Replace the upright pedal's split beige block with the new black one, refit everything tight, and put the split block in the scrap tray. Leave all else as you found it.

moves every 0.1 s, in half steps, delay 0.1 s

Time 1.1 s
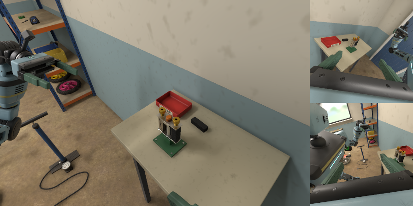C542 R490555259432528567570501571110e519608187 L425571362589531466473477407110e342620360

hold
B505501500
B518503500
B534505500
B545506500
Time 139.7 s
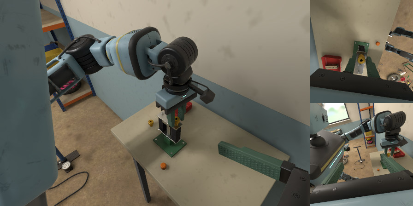C542 R509555276432528567570501571110e538608203 L510602337499600500434499425030e443556375

L500498500501388497500
L500500500500388500500e495480496
L500500500500390500500
L502498499500392500500
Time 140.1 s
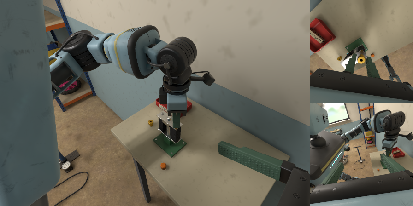C542 R509555276432528567570501571110e538608203 L510602338499600500512500401030e442552374

L500500500499390498500
L500500500499390498500
L500500500500388500500
L500500500500390500500e497476492
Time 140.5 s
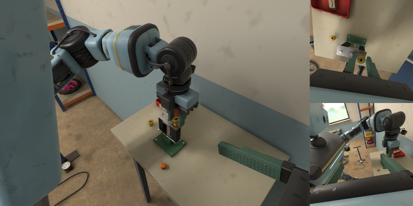C542 R509555276432528567570501571110e538608203 L510601337500600500582500442030e442550374

L500500500500390500500
L500498500499390498500
L500500500499396498500
L500500500500424500500
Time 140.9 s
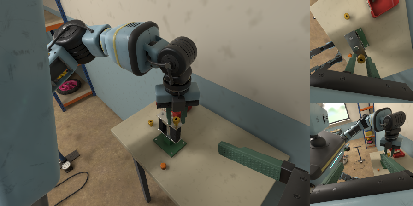C542 R509555276432528567570501571110e538608203 L510601338500600500598500522030e441545372

L499500498500460500470
L500500500500494500500
L500500500500522500500
L500500500500562500500
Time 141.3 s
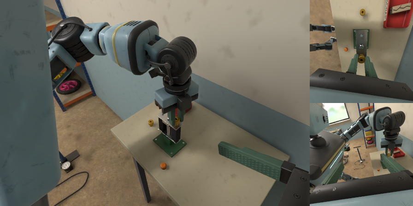C542 R509555276432528567570501571110e538608203 L510601337500600500590500543020e441545372

L500500500501594502500
L500500500501608502500
L500500500501610502500e500512504
L500500500501612502500
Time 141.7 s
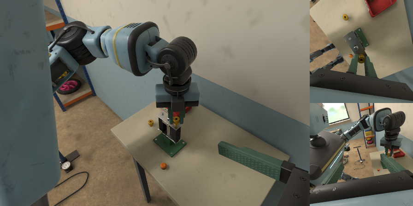C542 R509555276432528567570501571110e538608203 L510601337500600500597500476020e442549373

L500500500501610502500
L500502500501610502500
L500502500501610502500
L500502500501610502500
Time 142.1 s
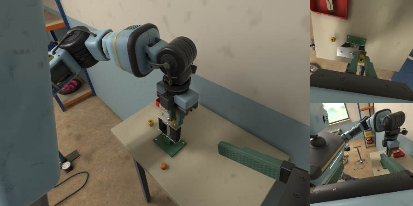C542 R509555276432529567570501571110e538608203 L510601337500600500546500411020e442553375

L500502500501610502500e503508501
L502502499501610502500
L502502499501610502500
L502502499501610502500
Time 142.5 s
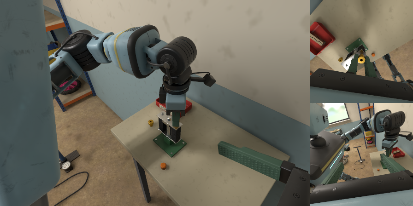C542 R509555276432529567570501571110e538608203 L510601338499600500465500406020e443555375

L502502499501610502500
L502502499500610500500
L502502499500612500500
L500502500500612500500e503508501
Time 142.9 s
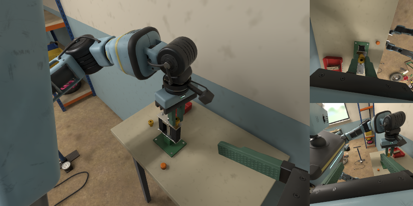C542 R509555276432528567570501571110e538608203 L510601338500600500407500463020e444559375

L500502500501610502500
L500502500501608502500
L499502498501610502500
L499502498501610502500
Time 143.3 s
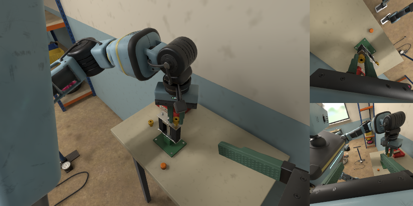C542 R509555276432528567570501571110e538608203 L510601338500600500415500553020e444561375

L499502498501610502500e500502500
L499502498501612502500
L500502500501610502500
L500502500501610502500
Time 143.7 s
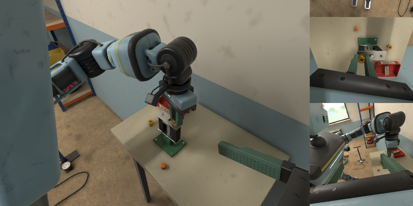C542 R509555276432528567570501571110e538608203 L511601337500600499473501596020e445562376

L500502500501602502500
L498502501501564502500
hold
hold
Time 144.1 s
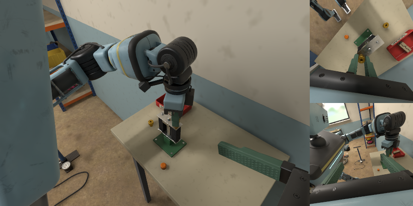C542 R509555276432528567570501571110e538608203 L511601337500600499532501595020e445564376

hold
L500502500501458502510
L500502500501414502500
L500502500500398500500
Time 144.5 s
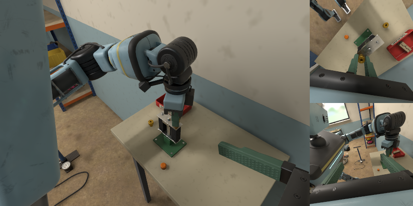C542 R509555276432528567570501571110e538608203 L510602337499600499511501599029e445563375

L500500500502396499500e497488499
L500500500500396500500
L500498500500398500500
L500500500500400500500e499490498
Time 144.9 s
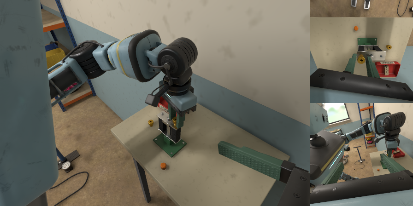C542 R509555276432528567570501571110e538608203 L510602337499600500438500578030e445562375

L500498500500398500500
L500500500499398498500
L500498500501398497500
L500500500500398500500e496482498
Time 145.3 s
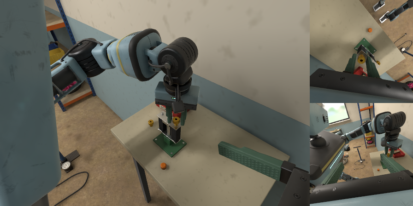C542 R509555276432528567570501571110e538608203 L510602337500600500401500513030e444560375

L500500500500398500500
L500500500500398500500
L500500500499398498500
L500500500499398498500
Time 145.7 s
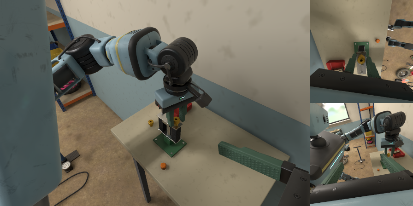C542 R509555276432528567570501571110e538608203 L510602337499600500420499439030e443557375

L500500500500400500500
L500500500500398500500
L500500500500398500500e496484498
L500500500500400500500
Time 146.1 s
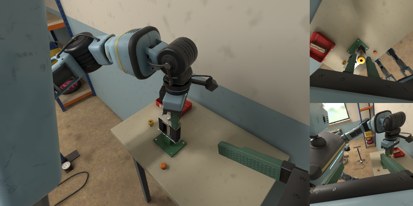C542 R509555276432528567570501571110e538608203 L510602337499600500485500401030e443554375

L500498500500404500500
L500500500500428500500
L500500500500460500470
L500500500500494500500
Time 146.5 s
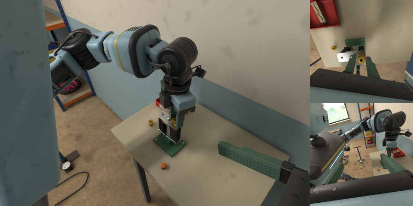C542 R509555276432528567570501571110e538608203 L510602337499600500545500411029e443553374

L500500500500522500500
L500500500500558500500
L500500500500590500500e501506502
L500500500500604500500
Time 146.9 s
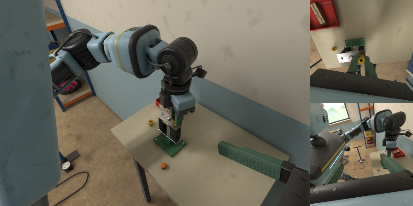C542 R509555276432528567570501571110e538608203 L510602337499600500518500402020e443554375

L500500500500604500500
L500500500500602500500
L500500500500602500500
L500500500500606500500
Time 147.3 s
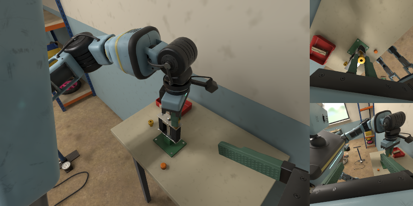C542 R509555276432528567570501571110e538608203 L510602337499600500435499424020e443557375

L500500500500604500500
L500500500501604502500e503502498
L500500500501604502500
L500500500500604500500
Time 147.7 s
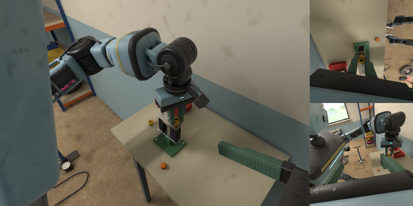C542 R509555276432529567570501571110e538608203 L510602337499600500401499484020e444559375

L500500500500604500500
L500500500501604502500
L500500500501604502500
L500500500500604500500
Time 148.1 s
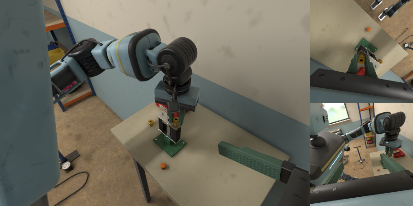C542 R509555276432528567570501571110e538608203 L510602337499600500419500558020e445562375

L500502500501604502500
L500502500501604502500e503504498
L500502500501598502500
L500502500500560500500
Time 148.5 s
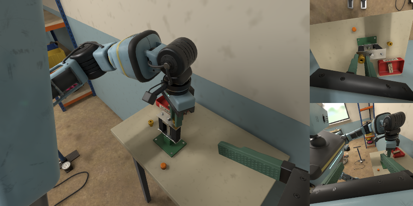C542 R509555276432528567570501571110e538608203 L510602337499600500483500599020e445563375

L500502500500522500500
hold
hold
L500500500500500500514
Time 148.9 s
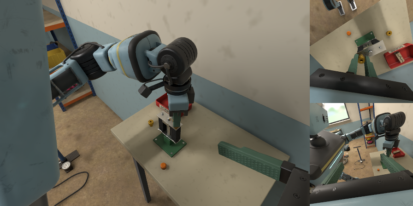C542 R509555276432528567570501571110e538608203 L510602337499600499501501600020e445563376

hold
hold
hold
L500498500
L500488500
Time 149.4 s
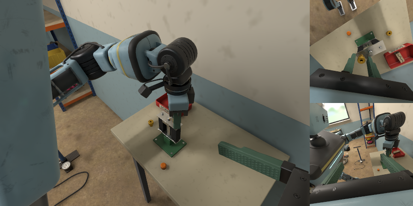C542 R509555276432528567570501571110e538608203 L510602337499600499502501600034e445563376

L498474501500498500500e495470496
L493464507500488500503e492462498
L485462517500472500500e480462506
L474474533501442497500e460460519
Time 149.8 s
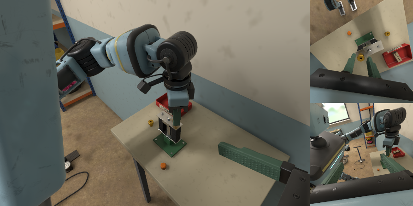C542 R509555276432528567570501571110e538607203 L509596338499600500495500600037e442556376

L461496546500416500500
L457498551500406500500
L457500551500406500500
L459508547499404498500e447498529
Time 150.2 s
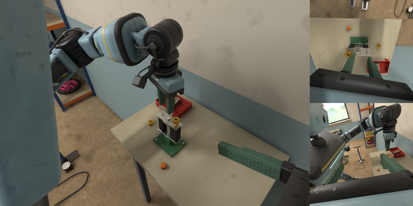C542 R509555276432528567570501571110e538608203 L500594350500600500430500572037e431554382

L465518541499404498500e451498524
L470530535500404500500e458502520
L474540531500404500500
L479546527499404498500
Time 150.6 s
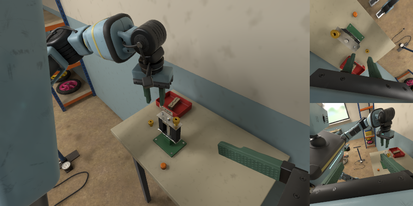C542 R509555276432528567570501571110e538608203 L494599357500600500401500516037e422554387

L482552523499404498500
L484558520500404500500
L486558516500406500500
L488562515499404498500
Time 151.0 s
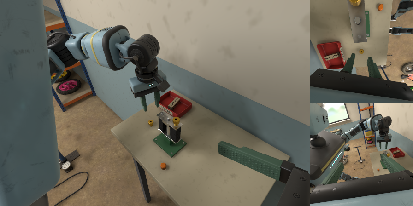C542 R509555276432528567570501571110e538608203 L490611362500600500415500447037e417560390

L490560514499410498500
L493548512499430498500
L496530505499454498500
L497516502500474500500
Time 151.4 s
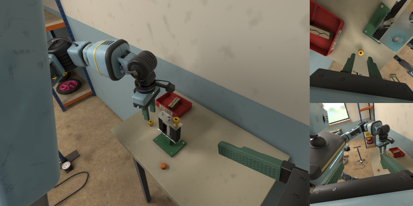C542 R509555276432528567570501571110e538608203 L487623365501600500463500407037e414564392

L498508501500490500500
hold
L500500500500500500500
hold
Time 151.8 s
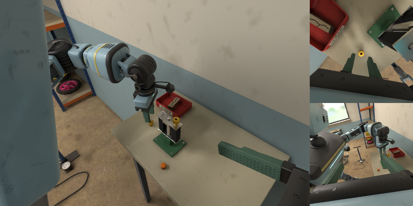C542 R509555276432528567570501571110e538608203 L487624365500600500467500405037e414565392

hold
L500514500
L501528502
L501534502
L500532500e504504500
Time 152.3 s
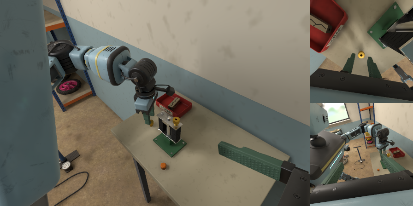C542 R509555276432528567570501571110e538608203 L487628365500600500467500405037e414567392

L500528500e500504500
L500520500
L500514500
L500508500
